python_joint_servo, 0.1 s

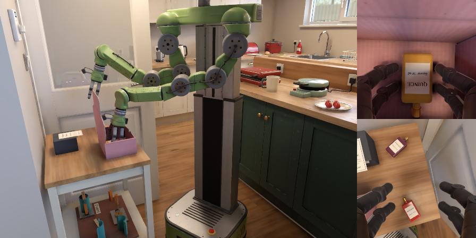R joints 53 -23 87 63 52 -137 128, 352 -561 1031, 20 -27 -94, -64 -76 9, 74, tips 18 -45 147, 18 45 147, -18 45 147, -18 -45 147. L joints -60 30 35 22 14 -85 150, 427 -317 824, 28 -14 -95, -45 -89 0, 56, tips 19 36 146, 18 -35 146, -18 -37 147, -18 39 147. Torso joints 721. Base. Camera 1241 771 1394, -74 -59 -33, -61 79 -3
right.servo_j([0.927, -0.407, 1.526, 1.105, 0.900, -2.390, 2.227])
right.gripper.move(0.074)
right.move_thumb(0.018, -0.045, 0.147)
right.move_index(0.018, 0.045, 0.147)
right.move_middle(-0.018, 0.045, 0.147)
right.move_ring(-0.018, -0.045, 0.147)
left.servo_j([-1.047, 0.516, 0.604, 0.386, 0.245, -1.477, 2.614])
left.gripper.move(0.056)
left.move_thumb(0.019, 0.036, 0.146)
left.move_index(0.018, -0.035, 0.146)
left.move_middle(-0.018, -0.037, 0.147)
left.move_ring(-0.018, 0.039, 0.147)
torso.move(0.721)
base.move(0.000, 0.000, 0.000)

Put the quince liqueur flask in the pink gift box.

left.gripper.move(0.067)
left.move_thumb(0.019, 0.042, 0.147)
left.move_index(0.018, -0.039, 0.147)
left.move_middle(-0.018, -0.038, 0.147)
left.move_ring(-0.018, 0.040, 0.147)
